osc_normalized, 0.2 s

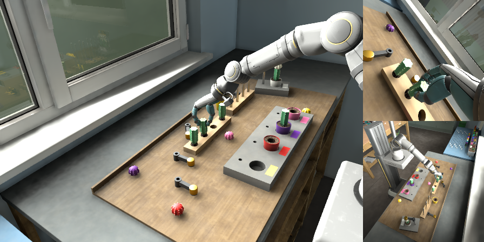R 609 -108 81, 0 0 -100, 97 25 0, 19, tips 13 25 104, 20 57 105, 5 56 105. Base. Camera 149 635 615, 51 -69 -52, -82 -57 -5

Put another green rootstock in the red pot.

[0.000, 0.001, 0.044, 0.000, 0.000, 0.000, 0.89, 0.000, 0.000, 0.000, 0.000, 0.000, 0.000, 0.000, -0.011, 0.001, 0.000, 0.000, 0.000]
